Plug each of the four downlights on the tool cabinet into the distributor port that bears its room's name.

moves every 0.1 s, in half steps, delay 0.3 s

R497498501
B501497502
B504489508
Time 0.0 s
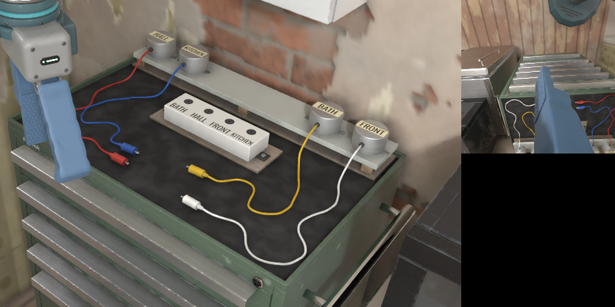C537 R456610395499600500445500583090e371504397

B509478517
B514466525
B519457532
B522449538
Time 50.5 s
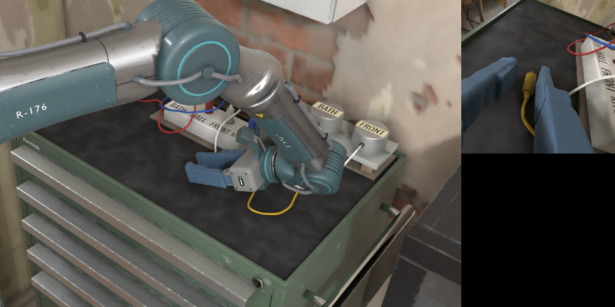C537 R500684485420539546550500586027e494591420

R496500500500500500472
hold
hold
hold
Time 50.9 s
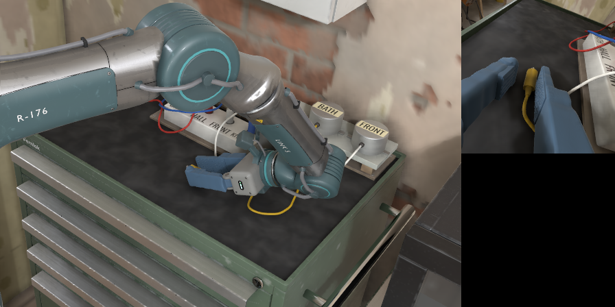C537 R500685485420539546550500586027e494592420

hold
hold
hold
hold
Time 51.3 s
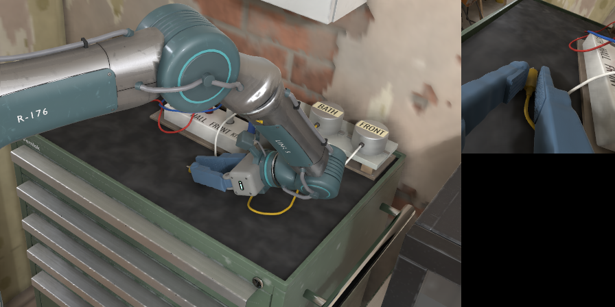C537 R500685485420539546550500586014e494592420

R496492500
R496482500499498498500
R492466503496492493500
R487454506494486487500
R481452511491474477500
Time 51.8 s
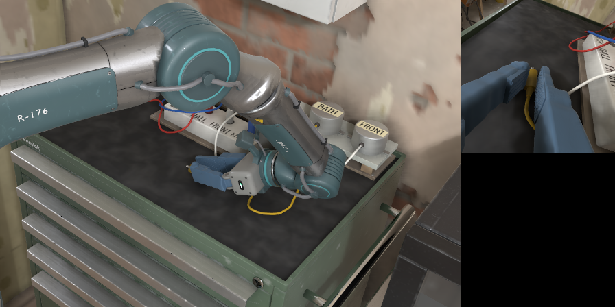C537 R500684486420539546550500586013e494592420

R478458513487464470500
R475466519487458464500
R475472521491456461500
R475474521493456458500
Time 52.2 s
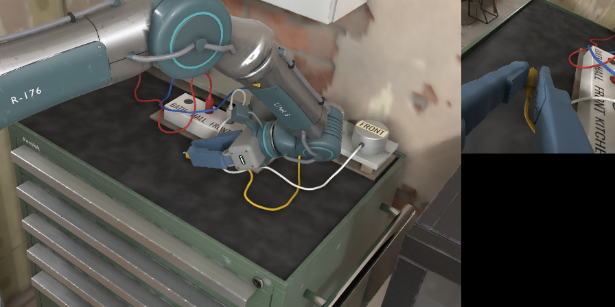C537 R497676487420550533538499593013e491583423

R475474520497456458500
R476474522500456458500
R478476524504456458500
R478476526507456458500
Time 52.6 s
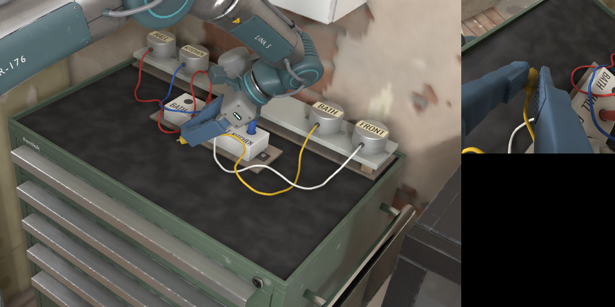C537 R493671492432573505507499600013e480572432

R477478531510456459500
R477480536514458458500
R476482541518458459500
R474484546523460460500
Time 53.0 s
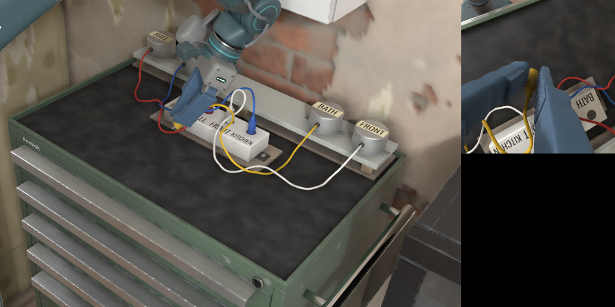C537 R488666497458590490474498597013e467560439

R474490552526462462500
R472494558530464462500
R472498563531464463500
R474504569534466465500
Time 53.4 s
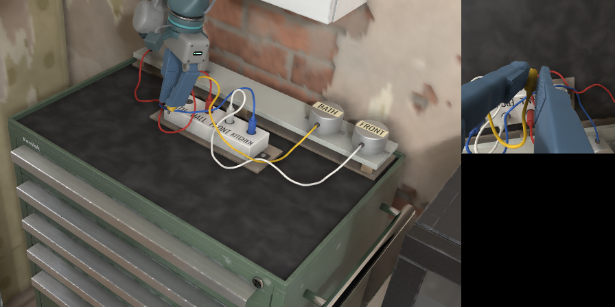C537 R483663507488599496446497584013e452547441

R478510573533470471500
R492518573530476477500
R508524566524482485500
R530528545515490491500
